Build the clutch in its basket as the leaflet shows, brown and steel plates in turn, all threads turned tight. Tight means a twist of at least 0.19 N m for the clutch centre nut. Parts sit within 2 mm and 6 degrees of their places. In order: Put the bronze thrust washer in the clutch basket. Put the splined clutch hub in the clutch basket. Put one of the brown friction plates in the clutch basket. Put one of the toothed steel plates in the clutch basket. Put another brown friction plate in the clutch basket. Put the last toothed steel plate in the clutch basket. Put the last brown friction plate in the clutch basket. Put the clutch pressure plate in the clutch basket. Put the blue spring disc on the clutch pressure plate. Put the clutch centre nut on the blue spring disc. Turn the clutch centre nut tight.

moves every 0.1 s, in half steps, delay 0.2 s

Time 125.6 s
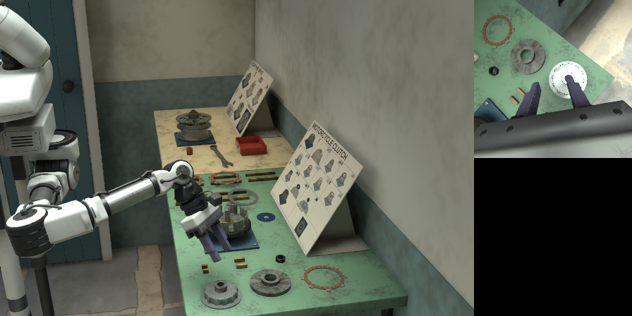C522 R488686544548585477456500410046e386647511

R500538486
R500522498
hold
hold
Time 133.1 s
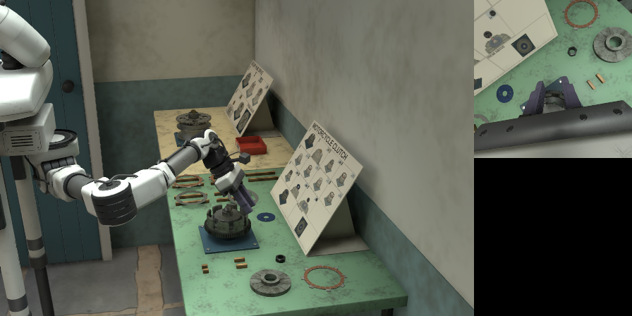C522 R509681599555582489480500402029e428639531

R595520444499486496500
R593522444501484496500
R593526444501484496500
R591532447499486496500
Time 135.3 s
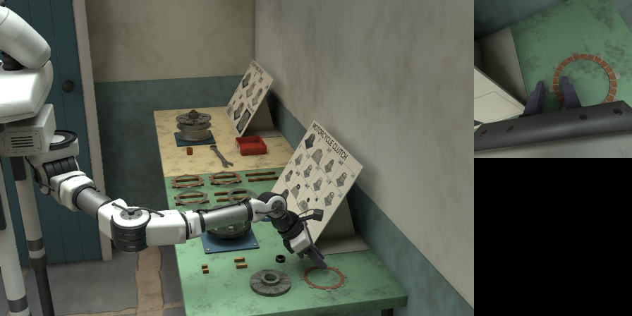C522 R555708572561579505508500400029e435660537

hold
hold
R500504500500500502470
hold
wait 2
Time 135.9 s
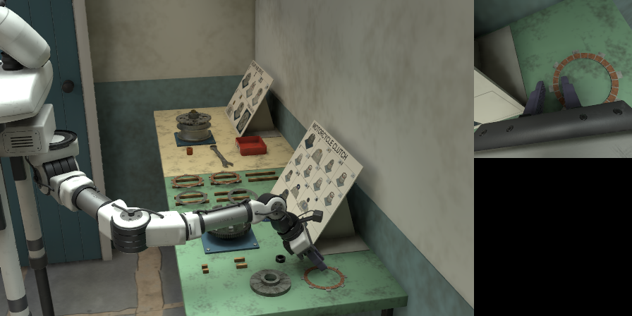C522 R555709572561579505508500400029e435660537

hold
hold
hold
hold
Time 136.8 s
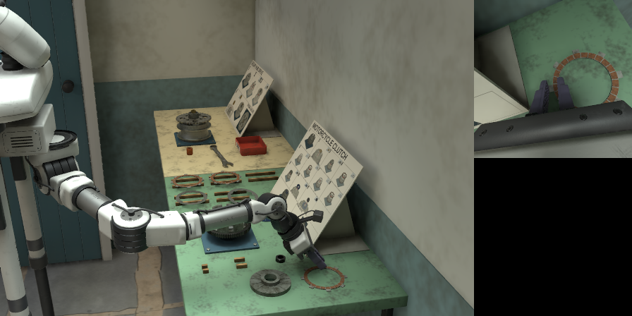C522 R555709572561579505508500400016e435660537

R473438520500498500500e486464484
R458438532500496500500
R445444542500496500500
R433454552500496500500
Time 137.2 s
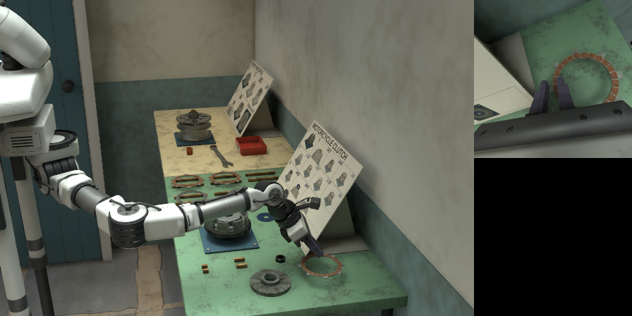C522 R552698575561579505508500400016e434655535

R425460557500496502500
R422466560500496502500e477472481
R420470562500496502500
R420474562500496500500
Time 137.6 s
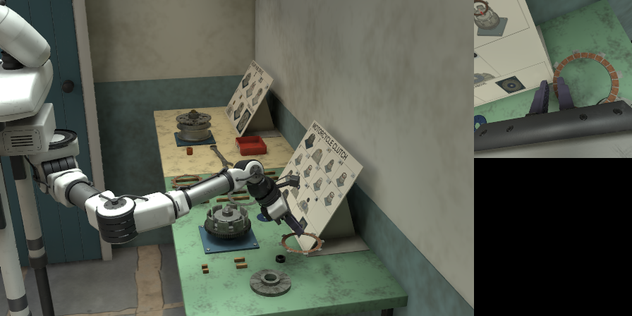C522 R538688585561579507511500401016e428649530

R420478564500494500500
R418480564
R418480564500496502500e496476501
R418480564500496502500
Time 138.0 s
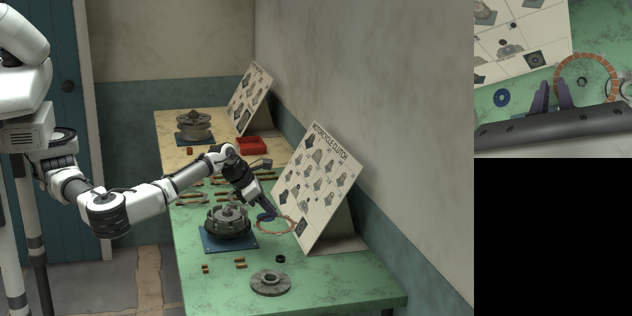C522 R521681598561579509514500401016e424645527

R418482564500496502500
R420486562500496500500
R424500559500494500500
R440520549
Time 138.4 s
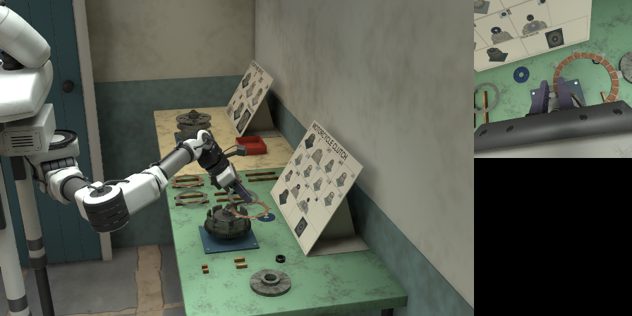C522 R503677612560579511517501401016e424640528

R458538534500498502500
R476542518500498502500
R491538507e502510500
R498522502e500504498
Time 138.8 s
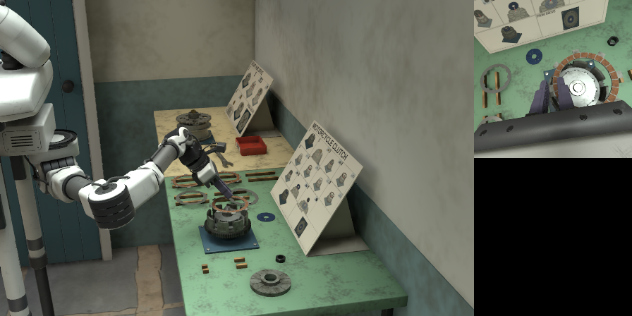C522 R490680622560579512519501402016e427640530

hold
hold
hold
R498502502
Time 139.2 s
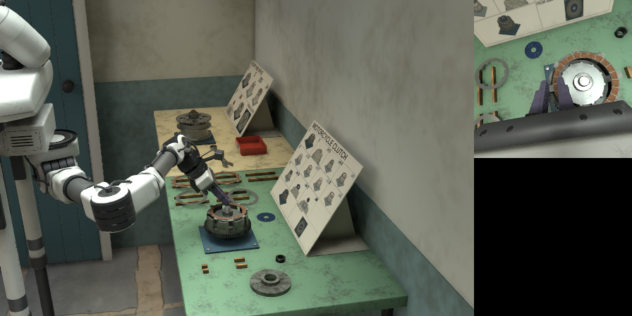C522 R488685624560579513520501402016e427642530

R498506502500500498500
R498508502
R500508500
R500508500
R500506500
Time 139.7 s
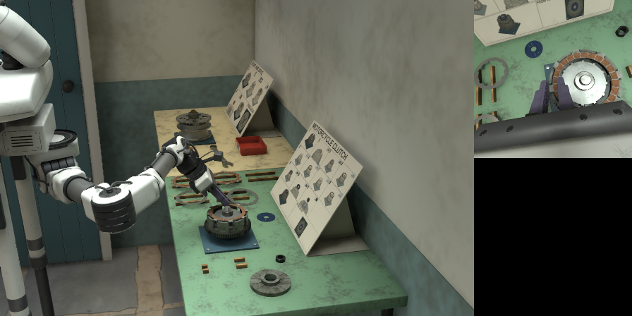C522 R488687624560579513520501402016e427643530

R500504500
hold
hold
hold
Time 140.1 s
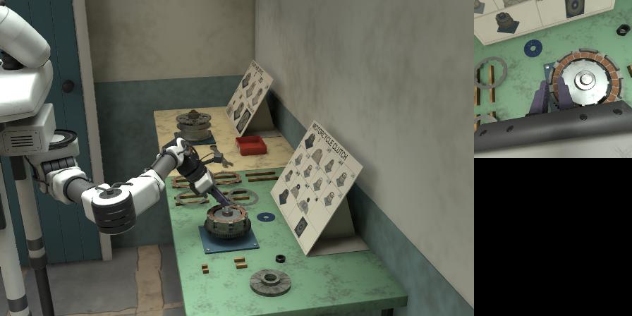C522 R488688624560579513520501402016e427643530

R500500500500500500510
R500500500500500500508
hold
hold
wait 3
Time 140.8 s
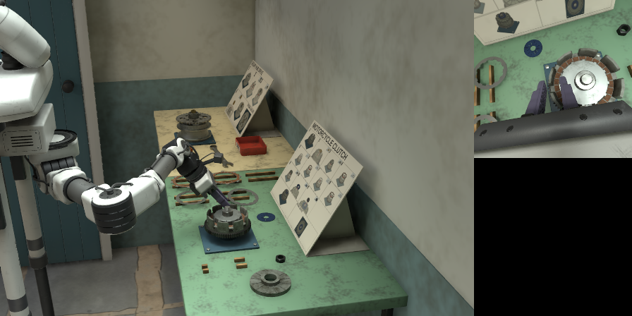C522 R488688624560579513520501402024e427644530

hold
R498482502500498500500
R495464509500496500540
R486460526500492502540
R474466546500488502540
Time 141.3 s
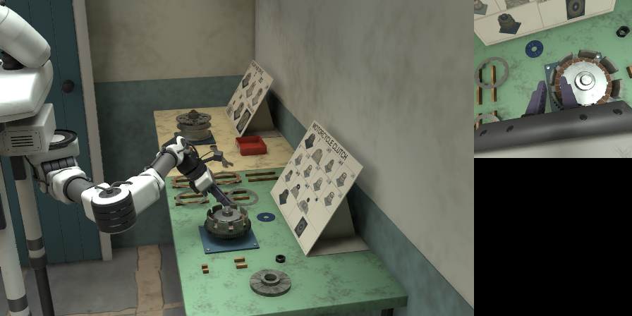C522 R488685624560579513521501402024e427643530

R461480568499482504540
R451494584497478505540
R448506590499476504540
R446514592499474504540e551494559
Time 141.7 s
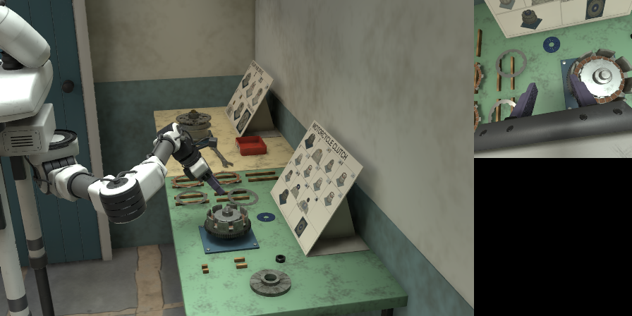C522 R481679636556580519531501405064e432639534

R446522592499474504540e550492566
R446526590499474504534e548500568
R448534588497476505500
R453540581497476505500
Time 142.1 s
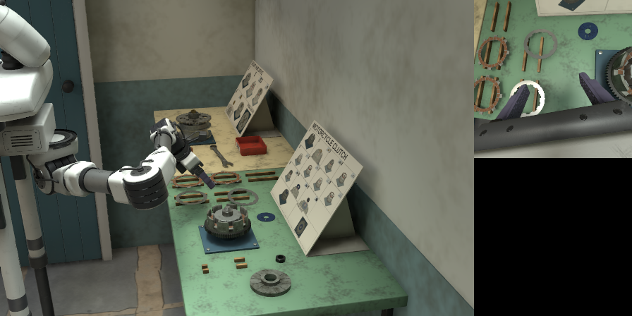C522 R469683656550582528549500413097e443637547

R461548566499478504500
R471552549498482502500
R484548527498488502500
R493540511
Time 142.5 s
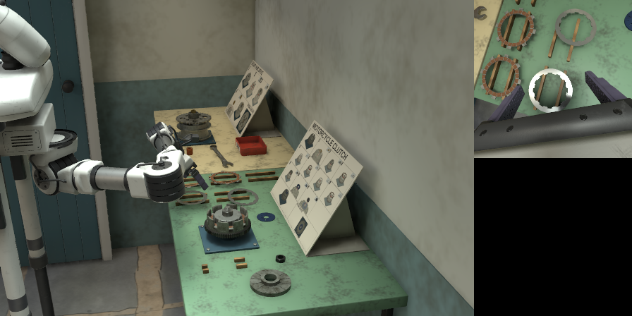C522 R460692672542584534563500422109e452640562

R498522502
hold
hold
R498514498500498500500
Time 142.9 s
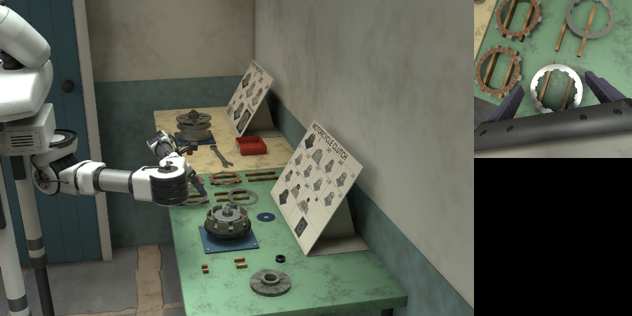C522 R458699675540585535566500425109e454644566

R498530498
R500530498
R500522498
R500512500
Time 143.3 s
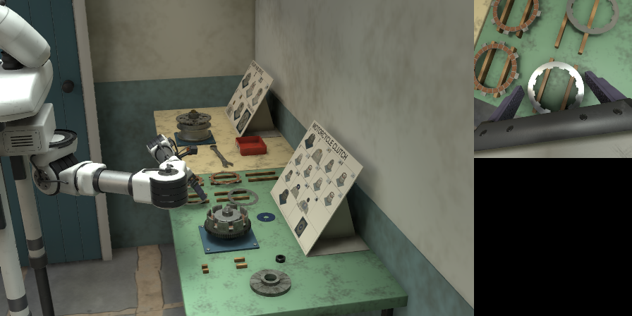C522 R458703674540585535566500425109e454646566

R500508500
hold
hold
R500498500502500500480
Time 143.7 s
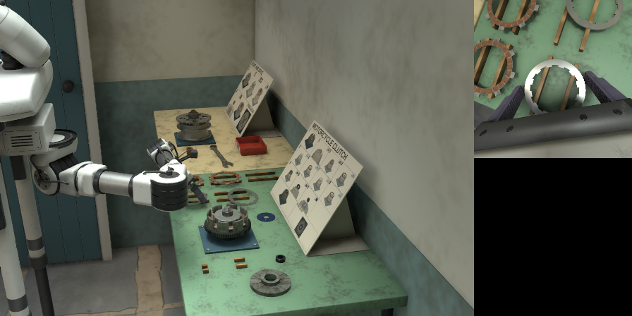C522 R458706674540585535566500425109e454648566

hold
R500500500
hold
hold
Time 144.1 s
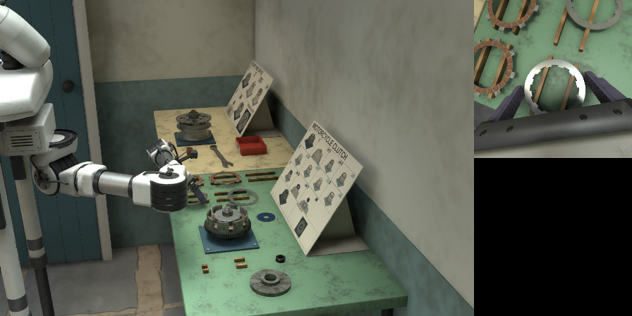C522 R458706674540584536566501425109e454648565

hold
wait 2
R500480498
R503456493
R514442472498508500500
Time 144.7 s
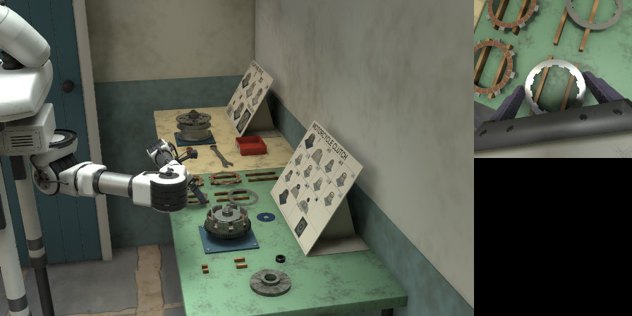C522 R458705674540585536566501425106e454648565

R527438448498514500500
R538440428500518500500
R545444417500520500500e453468426
R548450410500522500500
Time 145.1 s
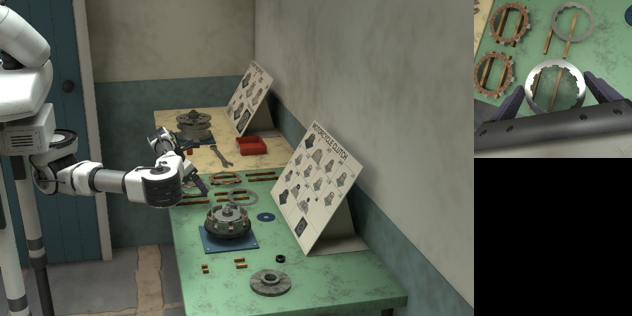C522 R462693666542585533561500421106e451642559

R550454408500522500500
R549458406500522500500
R551462406500522500500
R551468406500520500500e442492444
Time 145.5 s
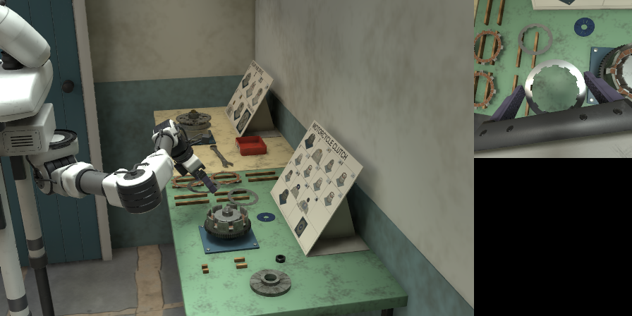C522 R473682646547585526547501412106e440637543

R551474404500520500500e445496453
R549486406500520498500e450502461
R546502413500520498500e457510466
R537526430500518500500e468518474
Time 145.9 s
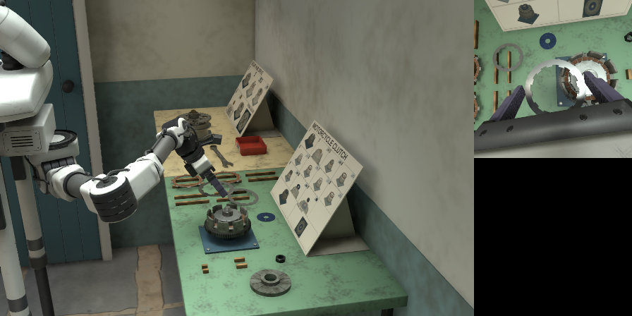C522 R484675626550585518533501406106e427636531

R525544452500514500500
R516546473498510498500
R506540487498506500500
R499524496500502500500
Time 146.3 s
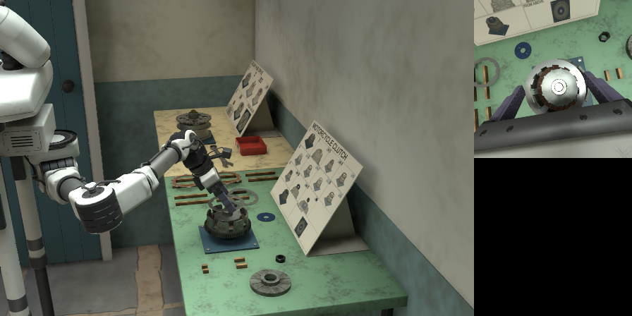C522 R491682612552584512522501402106e420640525

hold
hold
hold
R502502502500500502500
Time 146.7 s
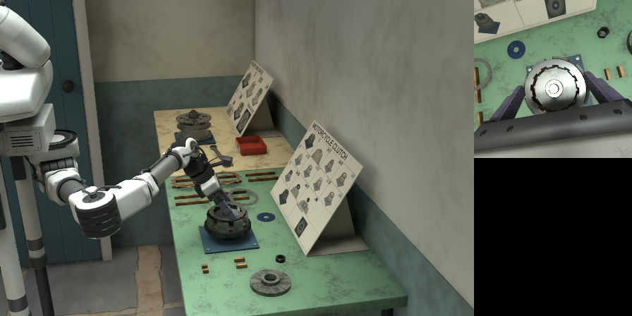C522 R491686611553584511520500402106e420643524

R502506500501500504500
R500508500
R500506500
R500506500
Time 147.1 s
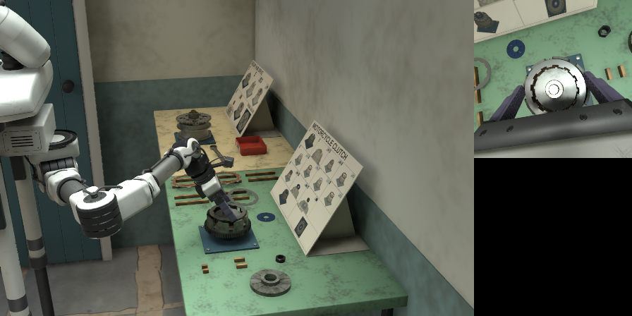C522 R492687611551585511520501402106e420643525

R500506500
hold
hold
R500502500500500502510
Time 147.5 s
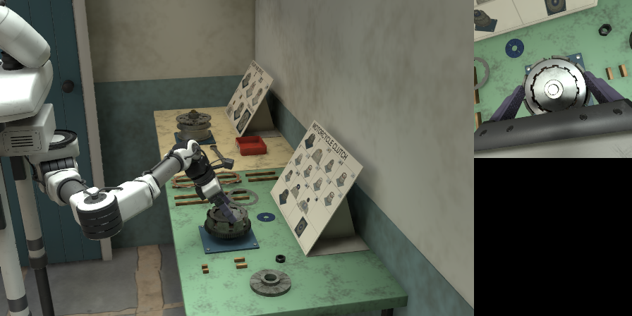C522 R492688611551585511520501402106e420644525

hold
hold
hold
hold
hold
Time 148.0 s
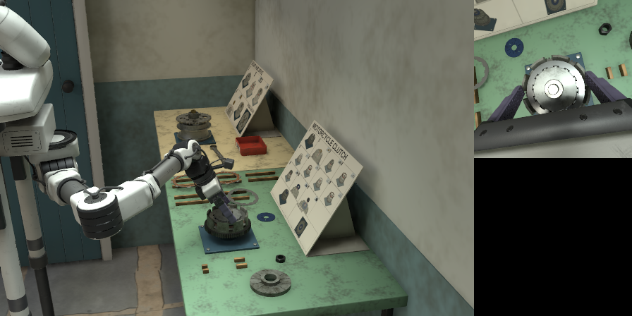C522 R491688611551586511520501402110e420644525

R500482502502498500500
R499462508502496500460
R492452527500492500460
R485456549500486500460
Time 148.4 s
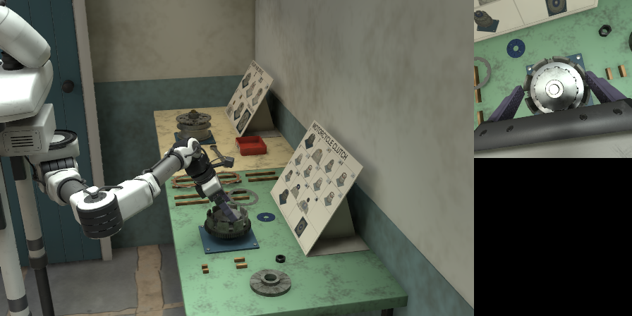C522 R492685612551585512521501402110e420643525

R476472574500480498500e534474529
R471490591500478498500
R466504602500476498460
R466510604502476500460
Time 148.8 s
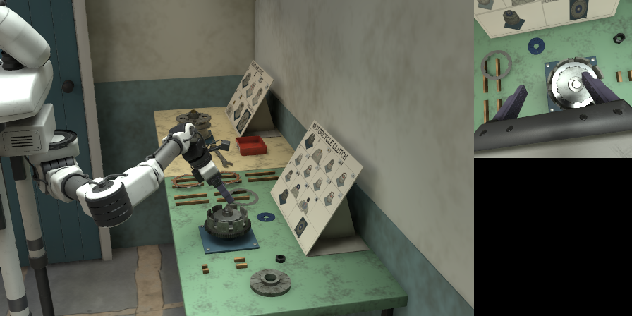C522 R487678624550585517532501405091e425638529

R466512602502476500460
R466512602500476498500e555498561
R466514602500476498500e552492565
R466512602502476500500
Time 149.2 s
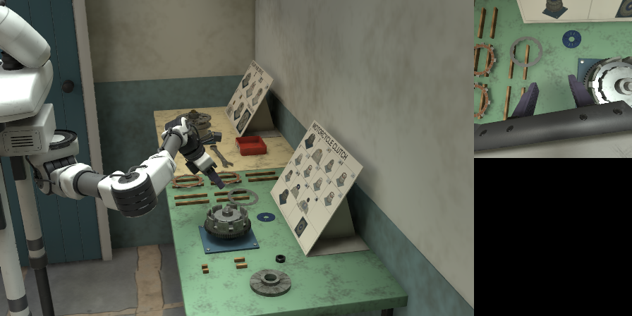C522 R480680646546585526549501413047e438638540

R466514602502476500500
R466516602502476498500
R466518602502476498500
R466520600502476500500e534504582
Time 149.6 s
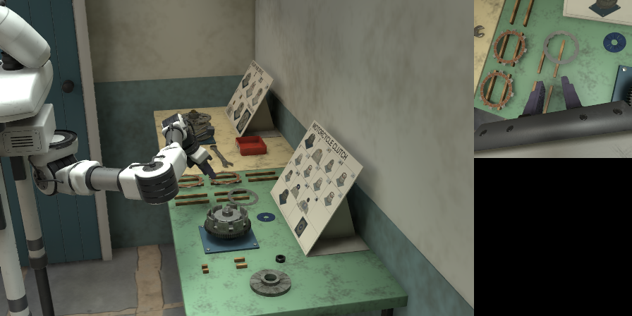C522 R472683669541584535564500423030e449637556

R465526598502476500500e530508581
R469532591502476498500
R473540579502478498500
R480544559502482500500
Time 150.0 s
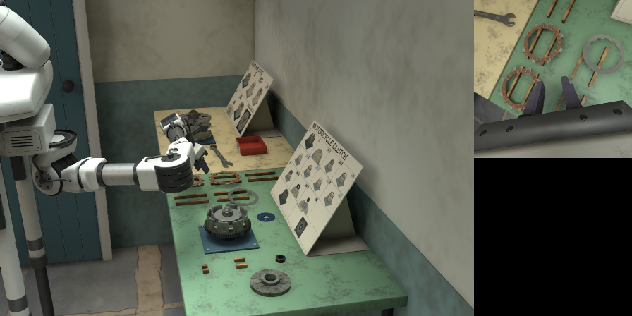C522 R465688691535584542577500436030e457639574

R489542534500490500500
R496534513500496500500
R498520502
hold
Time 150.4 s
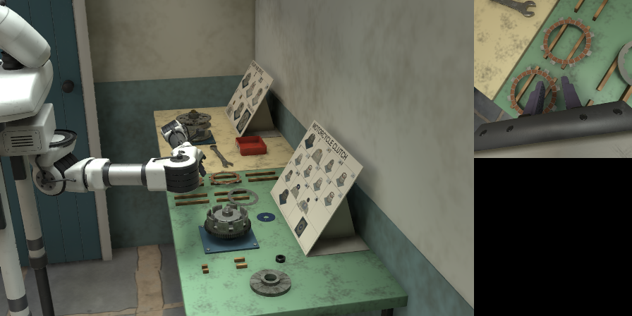C522 R461697701531584546583500444030e460645586

hold
hold
R500516498
R500530498500498500500
R500530500
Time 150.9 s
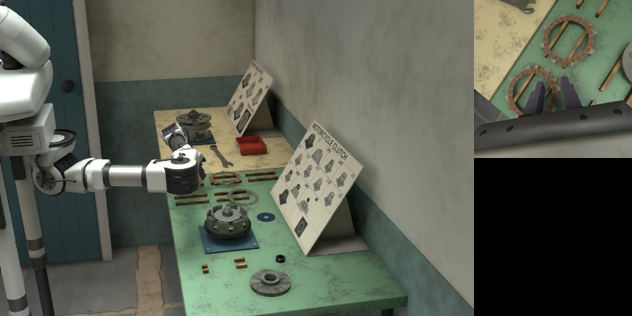C522 R461699702530583546583500445030e460647586

R500522500
R500514500
R500508500
hold
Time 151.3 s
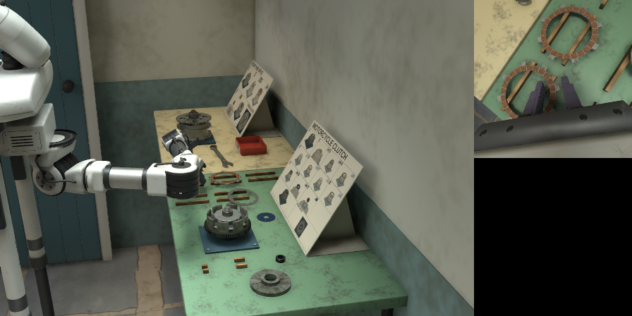C522 R461705701530583546584500445030e460650585

hold
R502504500500500500470
hold
hold
hold
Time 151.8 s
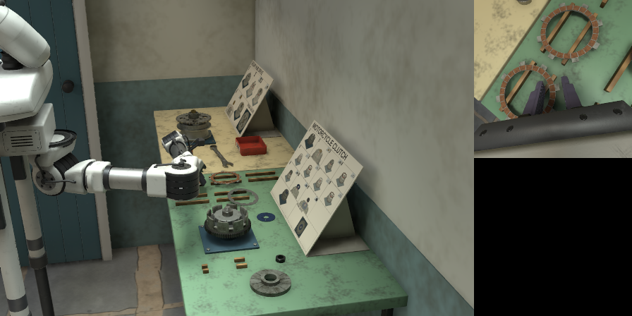C522 R461705701530583547584501445030e460650585

hold
R504504497
hold
hold
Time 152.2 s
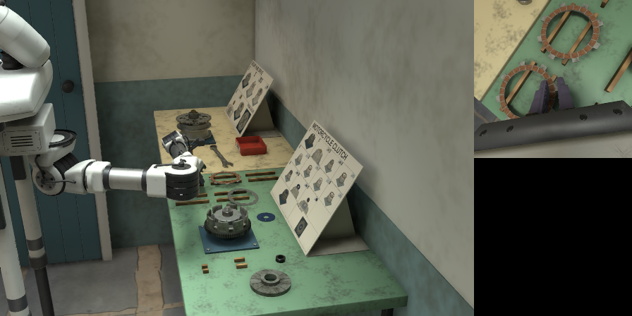C522 R461705701530583547584501446016e460651585

R502486498
R503466492498502498500
R508452471500508500500
R517450447500512500500e489468451
R524456424500516500500e481464434
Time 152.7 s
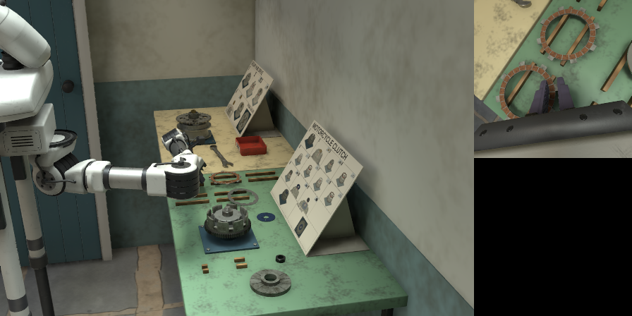C522 R461702700531583546583500445016e460648584

R529460409500520500500e473472423
R531466403500522500500e468484414
R532470400500522500500e462484415
R532474398500522500500
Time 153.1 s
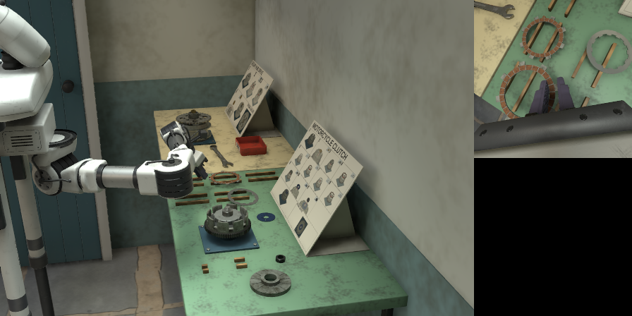C522 R466692685536583543576500435016e456642570

R532476398500522502500
R534476398498522500500
R534478398498522500500
R534478398500522500500e439492426
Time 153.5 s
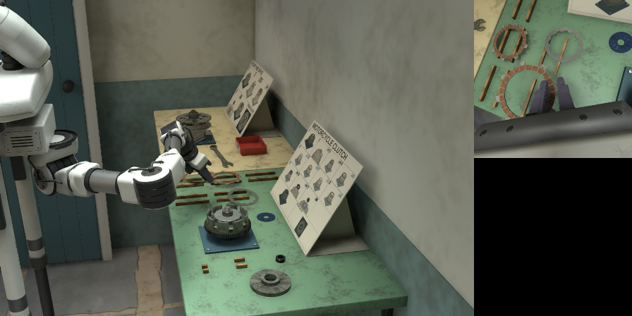C522 R473686663543583537564501423016e446640551

R532480397500522500500e436490432
R532480397500522500500
R532480397500522500500
R532480397500522500500
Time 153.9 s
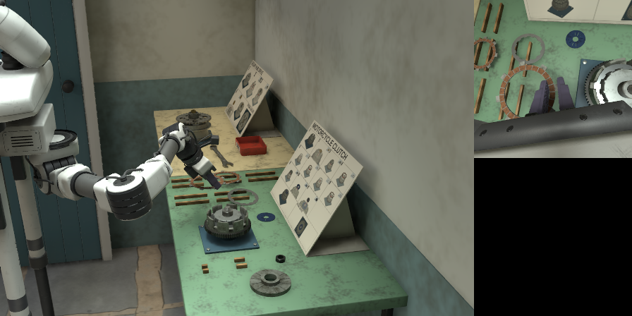C522 R481681641548583529551500414016e433638536

R532482397500522500500e440498460
R532488398500522500500e443496466
R531500405500520500500
R525518420500518500500
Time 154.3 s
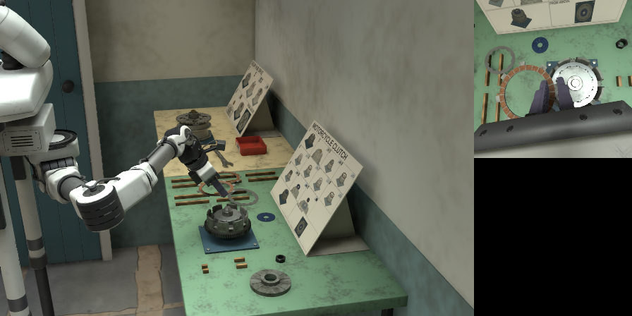C522 R488677618552583521536501407016e419639524

R518534439500516500500
R511540466500510500500
R506538487498504500500
R501522496498502500500
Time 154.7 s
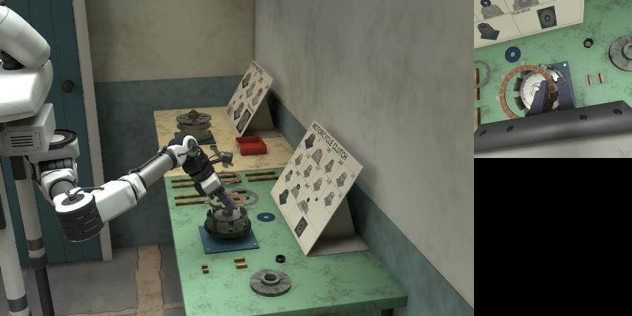C522 R493680600554583514523501403016e410642519

R500506500
hold
hold
R498504498
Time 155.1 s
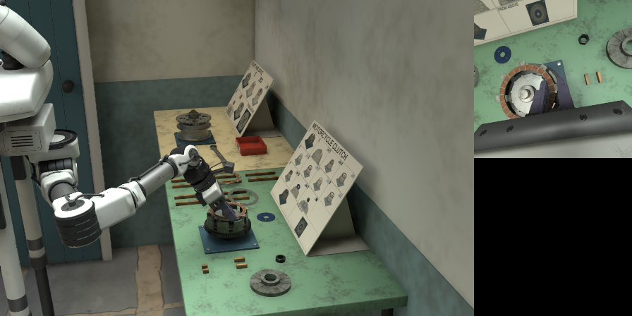C522 R494685599554583512521500402016e409645518

R498508498
R498508498
R500508500
R500508500
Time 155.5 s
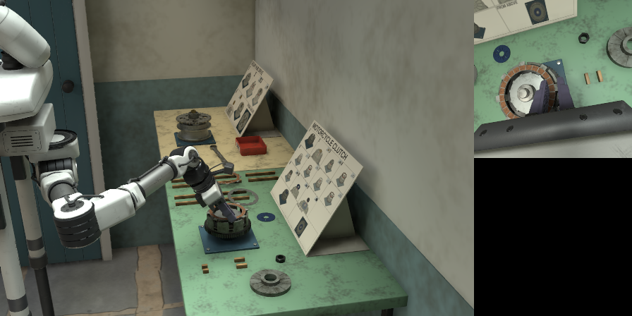C522 R493686598554583512521500402016e409645518

R500506500
R500504500
hold
hold
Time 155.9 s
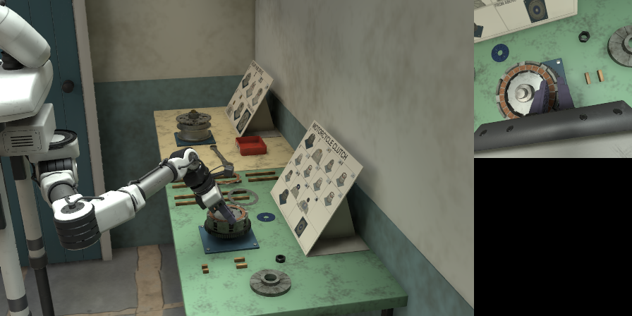C522 R493688598554583512521500402016e409646518

hold
R500500500500502500510
R500500500500502500508
R500500500500500500500
hold
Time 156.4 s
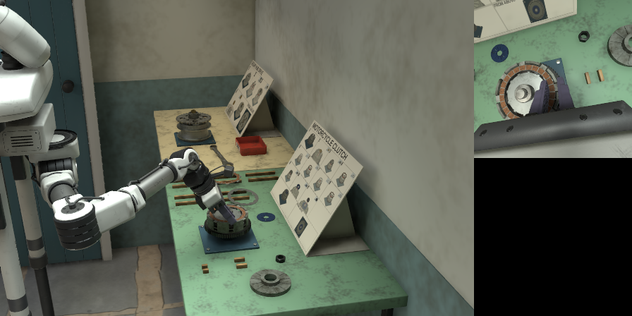C522 R493688598555583511520500402016e409646518

hold
hold
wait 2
R498480502
R501460508500498500503e505472503
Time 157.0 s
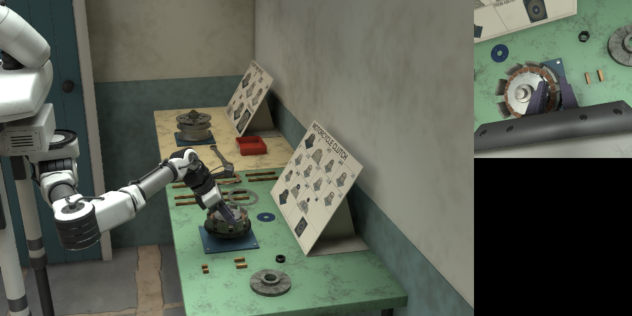C522 R493688598554583511520500402024e409646518

R505452523502494500500
R510456545504490499500
R516476570504488499500
R521496590504486501500
